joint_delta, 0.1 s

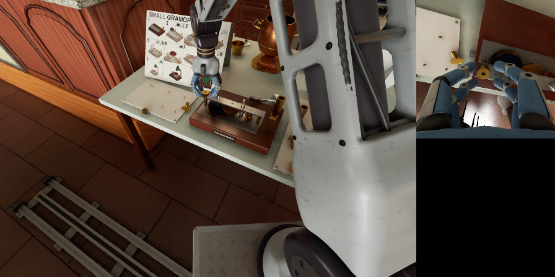R joints -16 39 92 0 50 121, 884 168 110, -2 0 -100, -26 -97 1, 31, tips 18 -24 147, 18 23 147, -18 23 146, -18 -23 146. Torso joints 339. Base. Head -3 53. Camera 310 187 554, 61 -3 -79, -4 -100 0

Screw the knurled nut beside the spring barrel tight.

R494495510499495507501t500500500i500501500m500500500r500500500 B500500500
